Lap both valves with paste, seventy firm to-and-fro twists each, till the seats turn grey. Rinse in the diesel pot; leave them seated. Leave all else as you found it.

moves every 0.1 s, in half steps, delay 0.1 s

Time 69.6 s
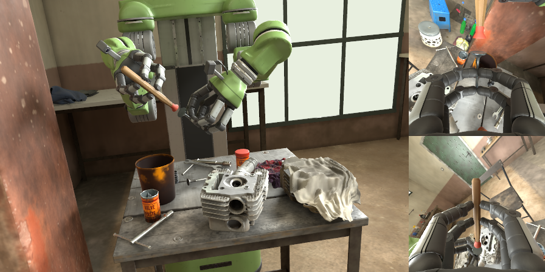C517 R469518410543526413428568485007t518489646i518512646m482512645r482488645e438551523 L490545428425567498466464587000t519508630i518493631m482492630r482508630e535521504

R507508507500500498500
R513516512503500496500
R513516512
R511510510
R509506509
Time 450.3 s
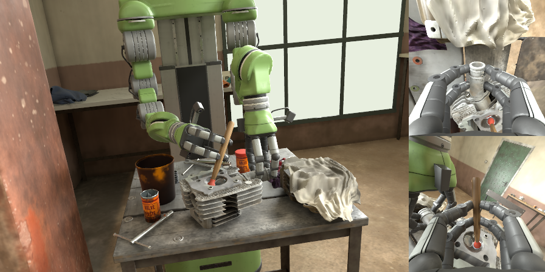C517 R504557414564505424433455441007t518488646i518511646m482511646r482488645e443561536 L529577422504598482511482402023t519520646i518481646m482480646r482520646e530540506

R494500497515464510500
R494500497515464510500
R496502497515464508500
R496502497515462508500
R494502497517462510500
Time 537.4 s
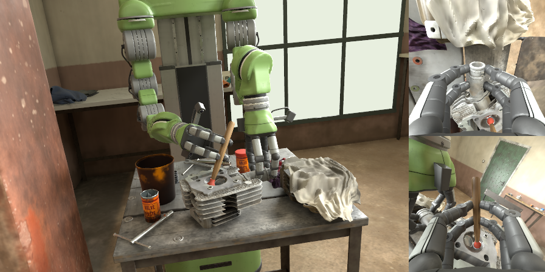C517 R504557414560503420430455445007t518488646i518511646m482511645r482488645e443564537 L529577422504598482511482402023t519520646i518481646m482480646r482520646e530540506

R494502497515464508500
R494502497515464508500
R494502497515464510500
R496502497515462510500
R496502497517462510500
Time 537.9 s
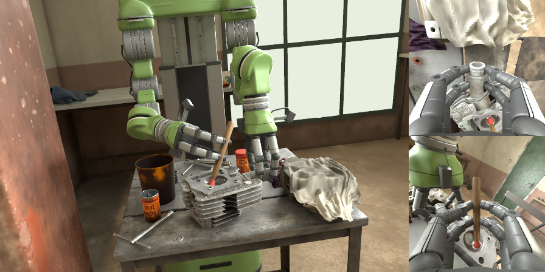C517 R504557414580515441451458423007t518488646i518511646m482511645r482488645e441559524 L529577422504598482511482402022t519520646i518481646m482480646r482520646e530540506

R496502497517464510500 Lm499517494
R497502495515464510500
R497502495515464510500
R497502495515464510500
R497502495515462510500
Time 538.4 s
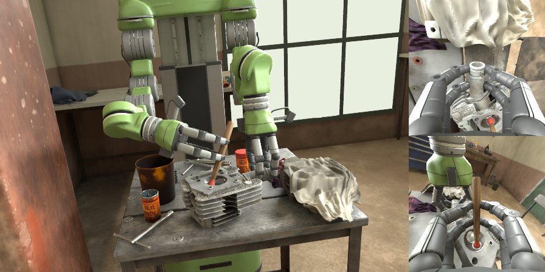C517 R504557414593529477487468406007t518488646i518511646m482511645r482488645e440547505 L529577422504598482511482402022t519520646i518481646m482480646r482520646e530541506

R496502497513468508500
R498504502504494503500
R499504506492520497500
R499506508487532494500
R499506508485536494500
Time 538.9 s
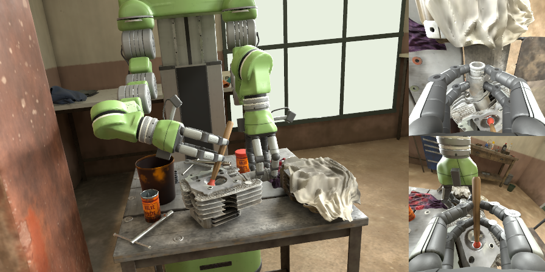C517 R504557413594533494502475403007t519488646i518511646m482511645r482488645e440540497 L529577422504598483511482402022t519520646i518481646m482480646r482519646e530540506

R501506508485538492500
R501506506485536492500
R501506506485536492500
R501506506485536492500
R501506506485538492500
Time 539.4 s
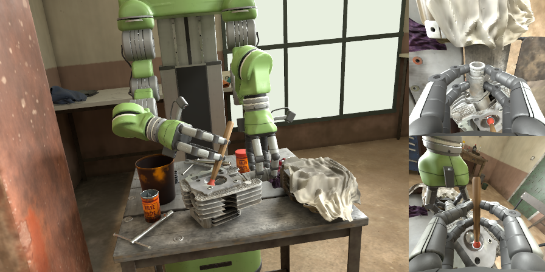C517 R504557414587522456466462414007t518488646i518511646m482511645r482488645e441555517 L529577422504598483511482402022t519520646i518481646m482480646r482520646e530540506

R503506505485538492500
R503506505485538492500
R501506504485536492500
R501506504485536490500
R501506504485536492500
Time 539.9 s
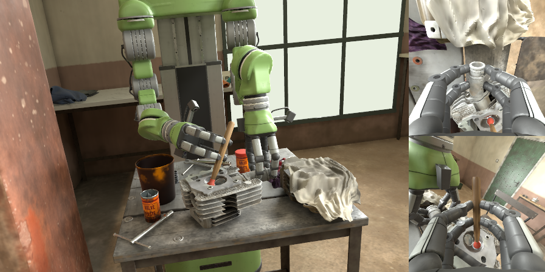C517 R504557414569508428438456436007t518488646i518511646m482511645r482488645e442562533 L529577422504598483511482402022t519520646i518481646m482480646r482520646e530540506

R501506504491522495500
R499504504496508497500
hold
hold
R498504500505486505500
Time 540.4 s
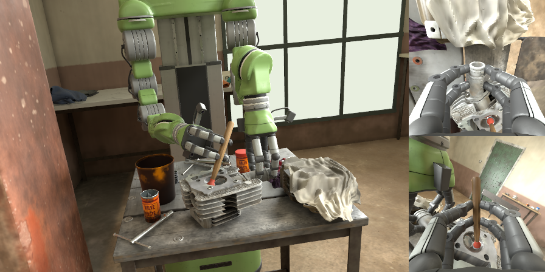C517 R504557414556500417426455450007t518488646i518511646m482511645r482488645e443564539 L529577422504598483511482402022t519520646i518481646m482480646r482519646e530540506

R496502497511472508500
R494502497515466508500
R494502497517464508500
R494502497515462508500i501464477m501466478r501536477
R494502497515462510500t499525486i501465477m501466478r501536477
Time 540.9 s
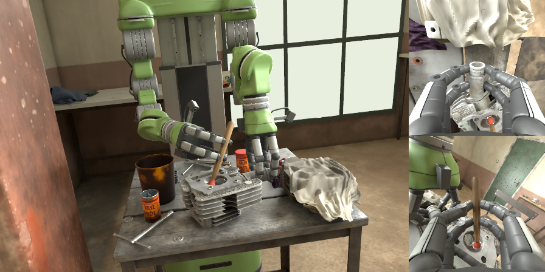C517 R504557414573511433443457430007t518488646i518511646m482511645r482488645e442562531 L529577422504598483511482402022t519520646i518481646m482480646r482519646e530540506

R494502497515464510500i501464477m501466478r501536477
R497502495515464510500i501464477m501466478r501536477
R497502495517462510500i501464477m501466478r501536477
R497502495517462510500i501464477m501466479r501536477
R497502495515464510500
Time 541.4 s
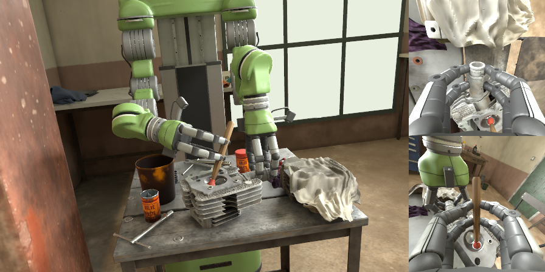C517 R504557414590525464474464410007t518488646i518511646m482511645r482488645e441553512 L529577422504598482511482402022t519520646i518481646m482480646r482520646e530540506

R497502495515464510500
R497502495515464510500
R496502497513468508500
R498504502504494503500
R499506506492520497500
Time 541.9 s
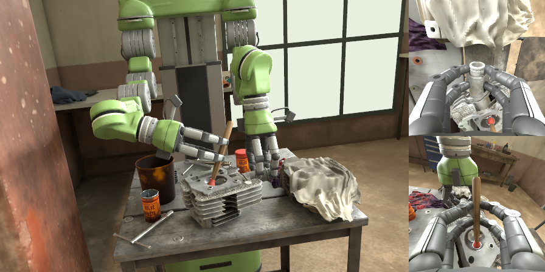C517 R504557413594534498506476403007t518488646i518511646m482511645r482488645e440536492 L529577422504598482511482402022t519519646i518481646m482480646r482520646e530541506

R499506508485532494500
R499506508485536494500
R501506508485538492500
R501506506485538492500
R501506506485536492500
